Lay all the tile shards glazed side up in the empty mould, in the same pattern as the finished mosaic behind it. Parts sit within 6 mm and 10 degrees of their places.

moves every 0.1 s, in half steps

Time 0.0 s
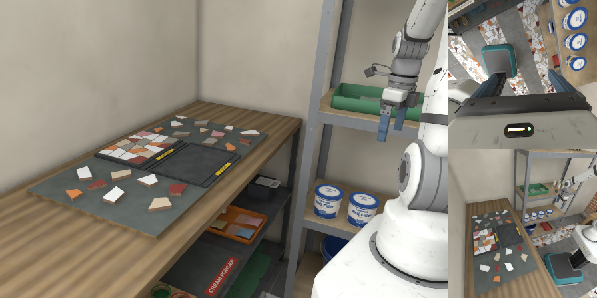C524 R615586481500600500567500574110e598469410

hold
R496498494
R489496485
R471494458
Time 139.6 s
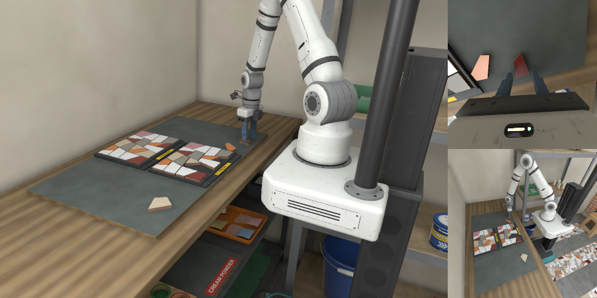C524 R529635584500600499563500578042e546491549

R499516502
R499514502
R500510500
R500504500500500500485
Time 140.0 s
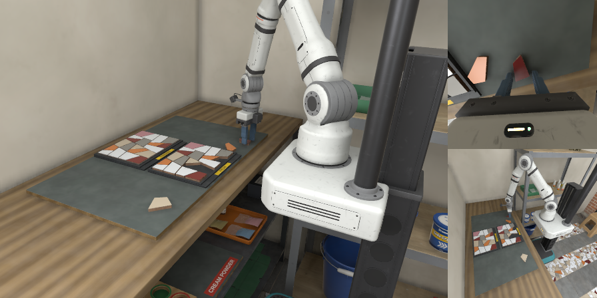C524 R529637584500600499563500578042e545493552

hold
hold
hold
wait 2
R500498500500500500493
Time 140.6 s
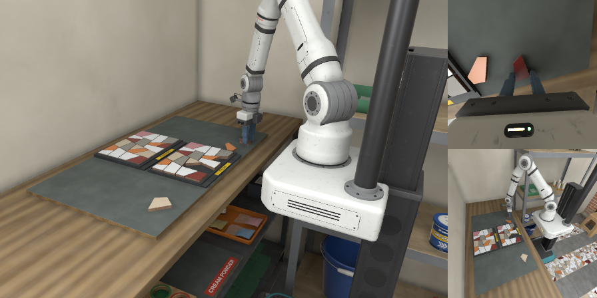C524 R529637584500600499563500578031e545493552

R500490500
R500480497500504500504
R492468481500518500500
R479460461500536500500
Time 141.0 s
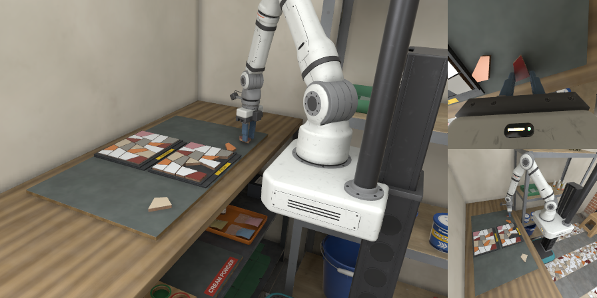C524 R528633583500600499567500574031e546490548

R459464431500564500500
R445472408500590500500
R439486396500602500500
R438496393499602502500
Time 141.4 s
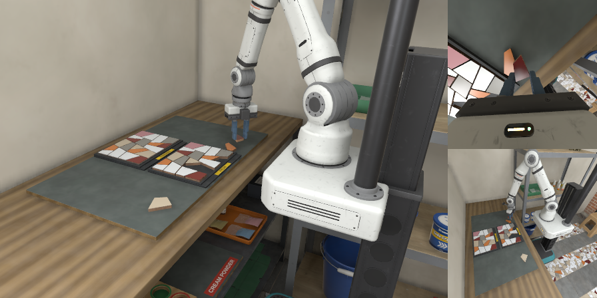C524 R520628568501600500594499534031e540483535

R440506394499602502500
R440510397499600502500
R444512405499592502500
R452514418499580502500
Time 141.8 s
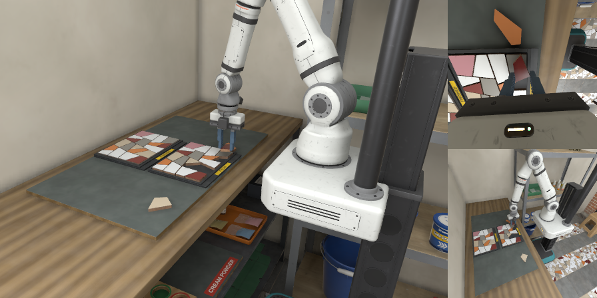C524 R507629546501600500593499463031e531483525

R465514441499558502500
R480510467499534502500
R491506486500516500500
hold
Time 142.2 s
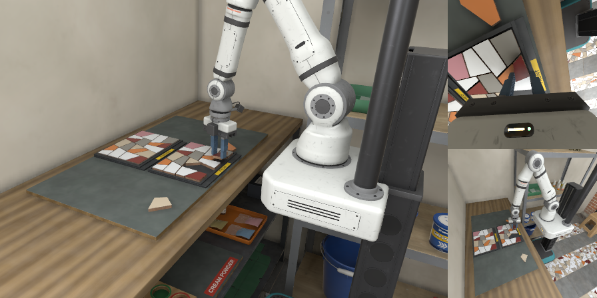C524 R501631536500600500574500432031e526484520

hold
hold
hold
hold
hold
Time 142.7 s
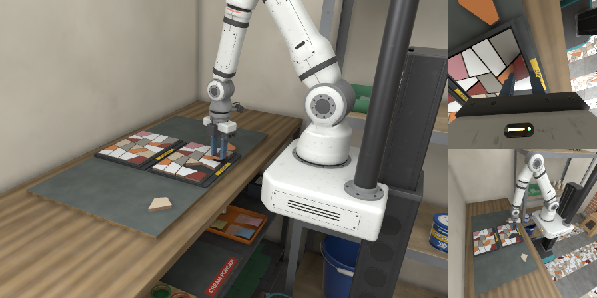C524 R501631535501600500573500431031e525484520

R500504500
R500508500502500501500
R500512500
R500514500
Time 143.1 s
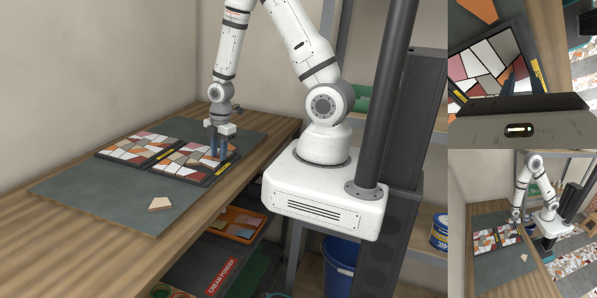C524 R501633535500600501573500432031e524485521

R500512500
hold
hold
hold
R500500500500500500510
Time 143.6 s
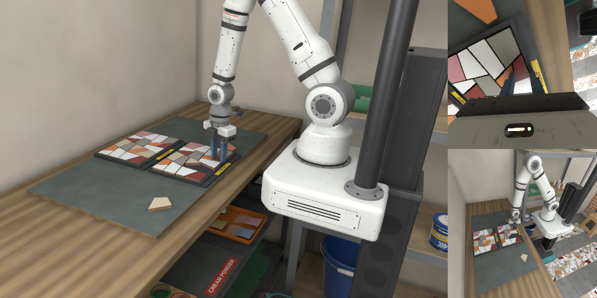C524 R501635535500600501573500431031e523486522

R500500500500500500505
hold
hold
hold
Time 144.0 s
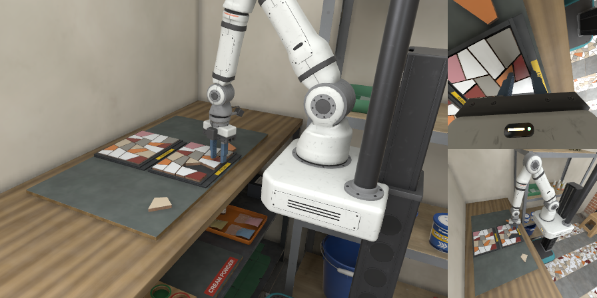C524 R501635535500600501573500431036e523486522

hold
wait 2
R500496500
R500492503500498500500
R506486512500490500500
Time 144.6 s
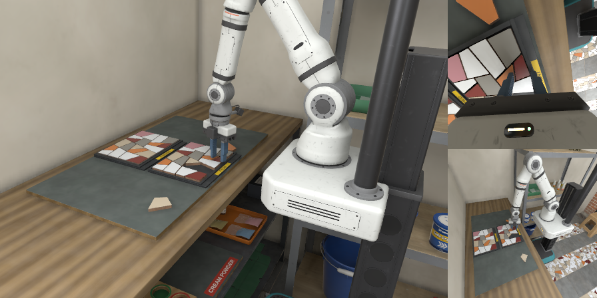C524 R501634536500600501573500432036e523486522

R511482526500478500500
R520484553500456500500
R531490579500436500509
R536498595498424499500
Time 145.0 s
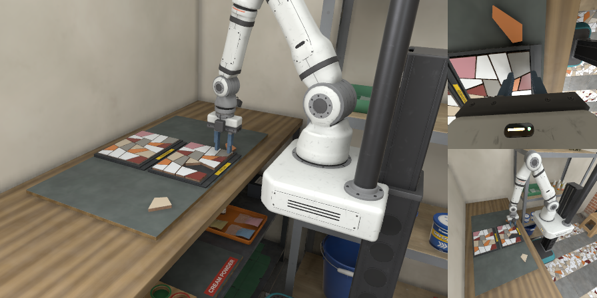C524 R505631546500600500590501456036e529484526

R537504596500420497500
R533508585501428498500
R526512568500442500500
R517512543500462500500
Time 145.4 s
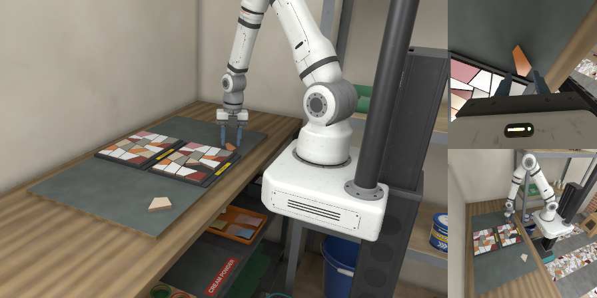C524 R512633565500600499600500509045e534487537

R509508522501480498500
R502502507
R502500501500498500500
hold
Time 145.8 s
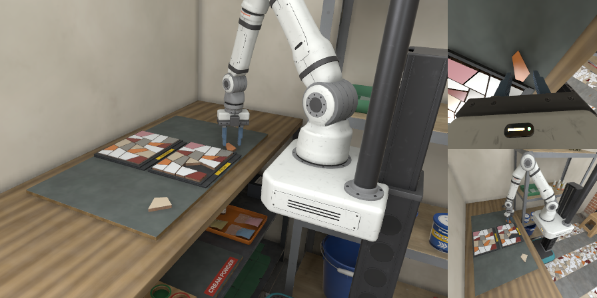C524 R513634567500600499599500514045e535488540

hold
hold
R500508500
R500514500
R500516500
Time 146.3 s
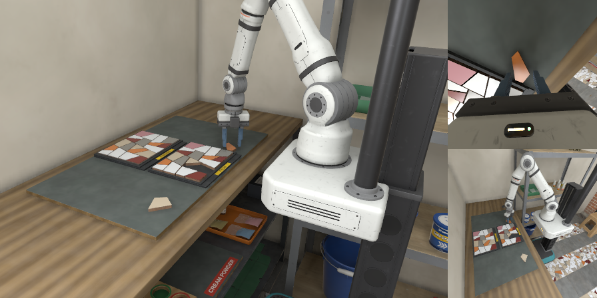C524 R513635567500600499599500514045e534490541

R500514500
R500510500
R500504500502500501485
R500500500
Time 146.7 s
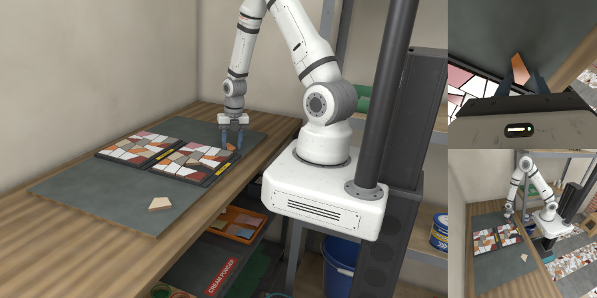C524 R513637567500600499599500514045e533491542

hold
hold
R500500500500500500492
hold
R500498500
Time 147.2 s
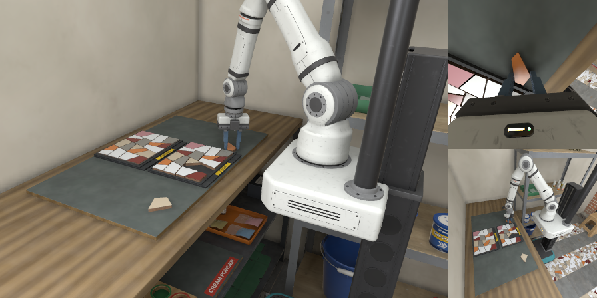C524 R513637567500600500599500514034e533491542

R500490500500500500504
R497480498500502500500
R488468483500516500500
R474462465498534499500
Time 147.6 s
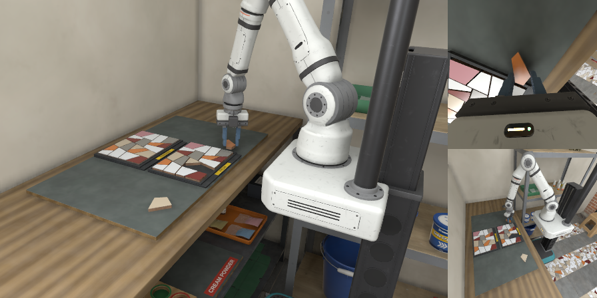C524 R512634565500600500600500510035e534488539

R450464440498560499500
R432472418500582500500
R424486405500594500500
R421496402499600502500
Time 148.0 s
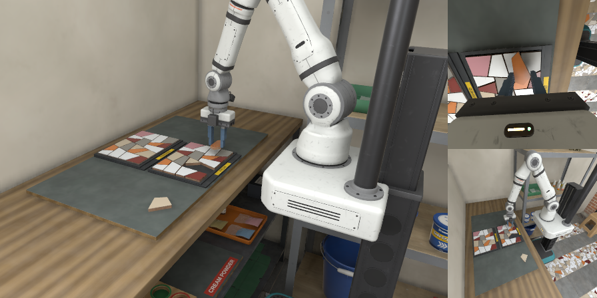C524 R497628547501600500586499450035e529484526

R419506401499602502500
R421510402499600502500
R431514412499588502500
R443514429499572502500
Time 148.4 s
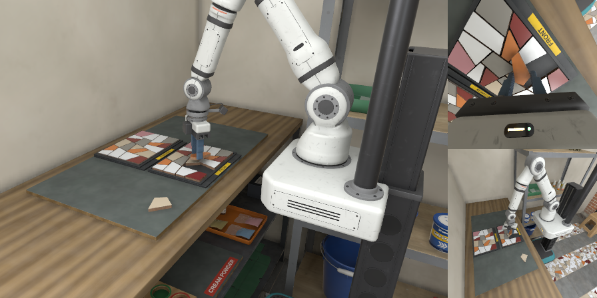C524 R482630528501600500536500407035e519486514

R464514455500548500500
R480510477500526500500
R492504491
hold
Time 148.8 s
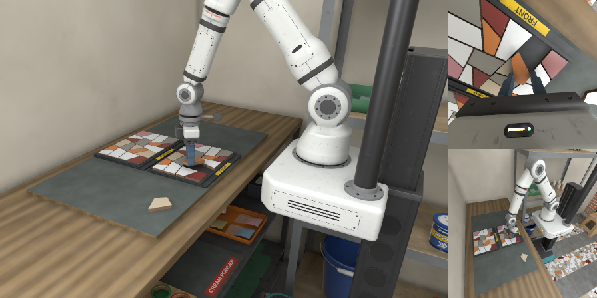C524 R478631523501600500520500402035e515488511

R500500500
hold
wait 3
R500504500
R500508500503500500500
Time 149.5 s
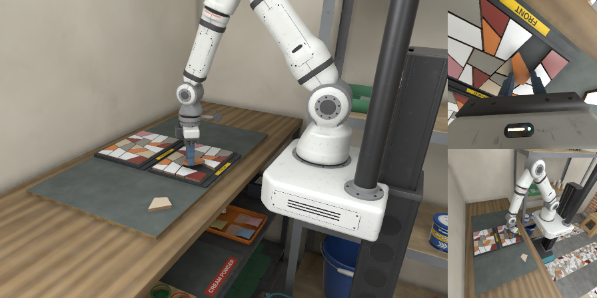C524 R478632523501600500520500402035e514488511

R500512500
R500514500
R500510500
R500506500
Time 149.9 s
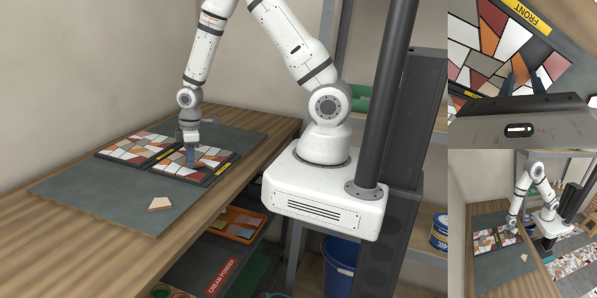C524 R478635524501600501520501402035e512490511

hold
hold
hold
R502500501500500500510
R502500501500500500505
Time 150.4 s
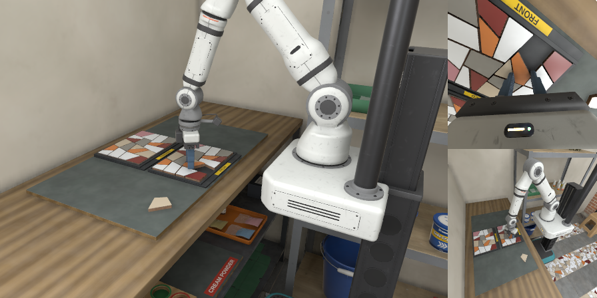C524 R478635524501600501520501402038e512490511

hold
hold
hold
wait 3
R500492500
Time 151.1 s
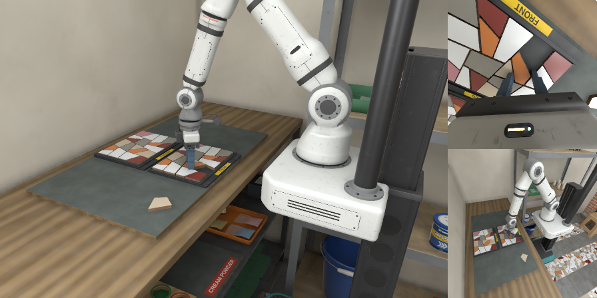C524 R478635524501600501520501402040e512490511

R500486497500498500500
R498478486500492500500
R495474471498482499500
R484476442498464499500
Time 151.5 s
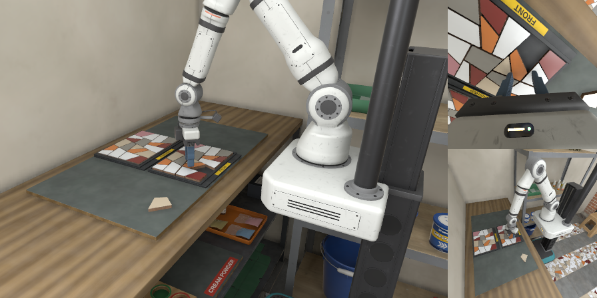C524 R477631521501600501526501403040e515488509

R478484416500448500527
R472492398500436500500
R472496391498432499500
R472500391498430499500
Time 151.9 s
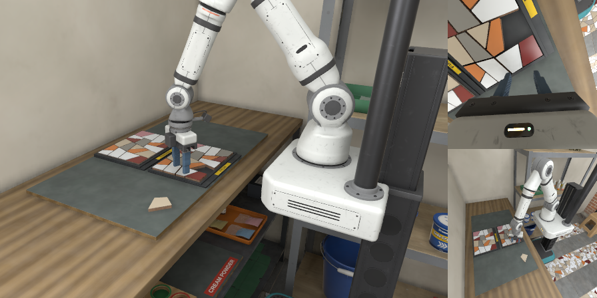C524 R472629501501600501564500423052e513487496

R472504391497430500500
R473508389497430500500
R473514394497432500500
R476518409497442500500
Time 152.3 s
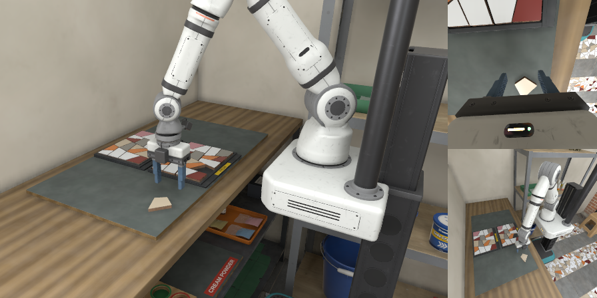C524 R466630478501600501594500465067e510489483

R480518427497454500500
R489516454499470502500
R495512476500486500500
R498506493500496500500
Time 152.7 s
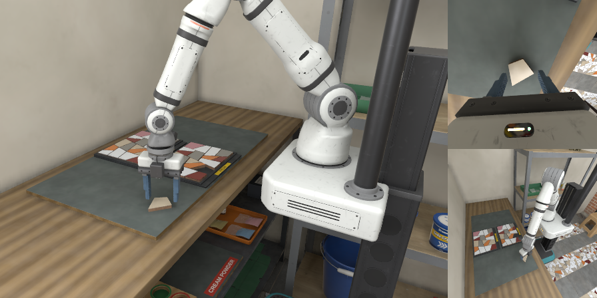C524 R464633467500600501599500488067e507493476

hold
hold
hold
hold
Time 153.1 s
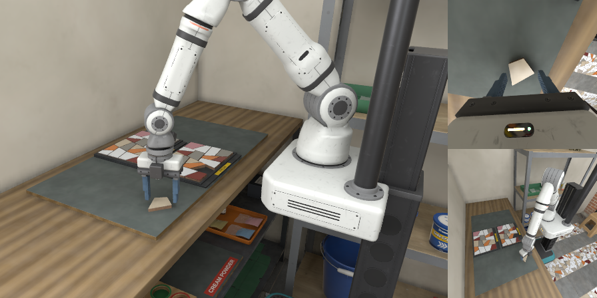C524 R463634467500600500599500488067e507493476

R500506500
R502514501
R500516500
R500514500
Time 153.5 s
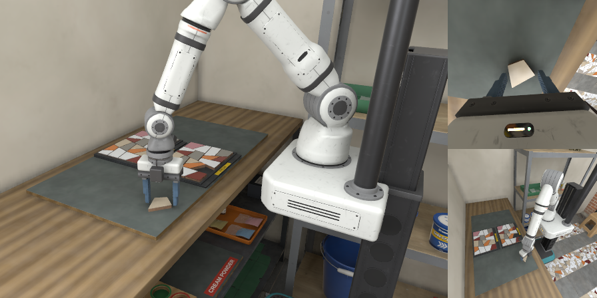C524 R463636467500600500599500488067e505495476

R500508500
R502504501500498500485
hold
R500500500
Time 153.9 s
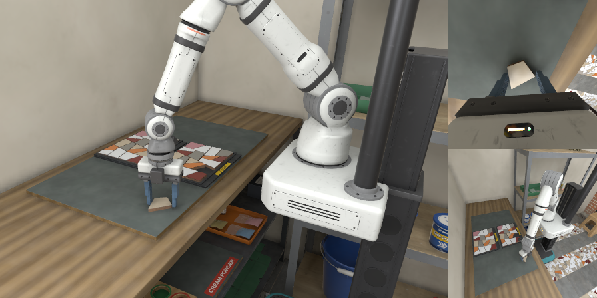C524 R464637467500600500599500489056e505495476

hold
R500500500500500500493
hold
R500498500
R500490500
R502478504500502500500
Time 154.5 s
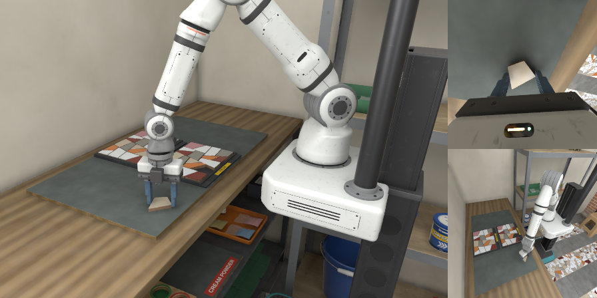C524 R463637467500600500599500489055e505495476

R511466518500510500500
R521460539500520500500
R535464569500536500500
R550472596500550500500
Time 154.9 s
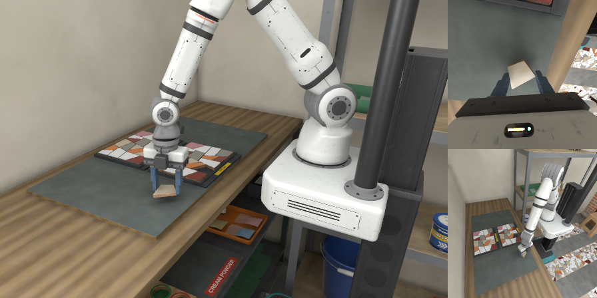C524 R468629475500600500597500474055e511489482

R558486612500556500500
R562496617500558500500
R563506616501560498500
R560510613501558498500
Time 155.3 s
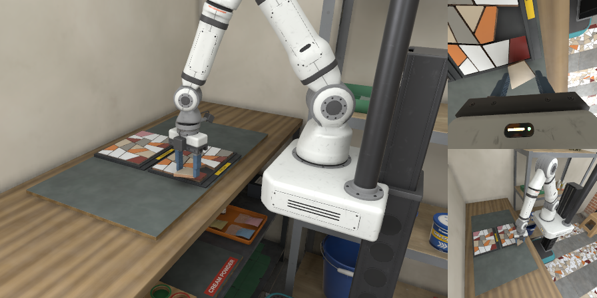C524 R480628499500600499577499437055e517484496

R552514597501550498500
R541516579503540500500
R525514549503526500500
R513508525500512500500
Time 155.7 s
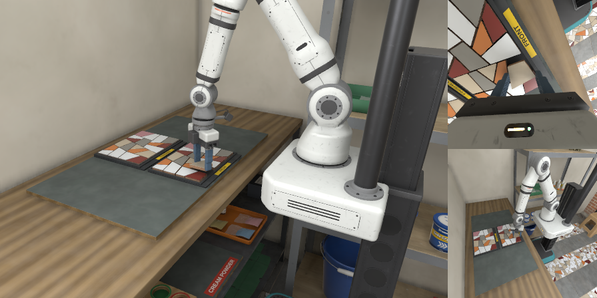C524 R489631515500600500557500418055e519484507

R504504508500504500500
hold
R500500500
hold
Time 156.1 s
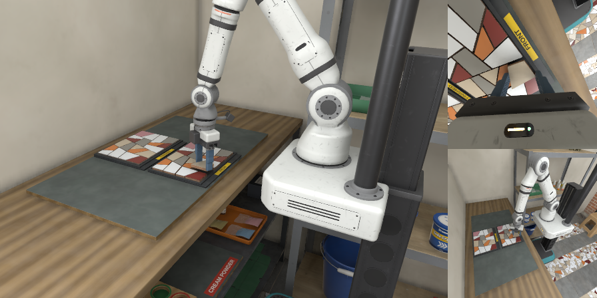C524 R489632517500600500554500416055e519485508

hold
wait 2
R500502500
R500508500503500500500
R499512502
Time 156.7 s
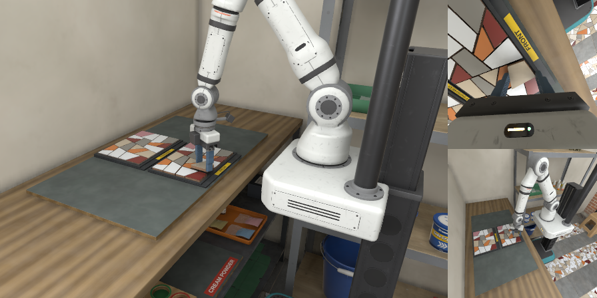C524 R490632517500600501554500416055e518485508

R500514500
R502510501
R500506500
hold
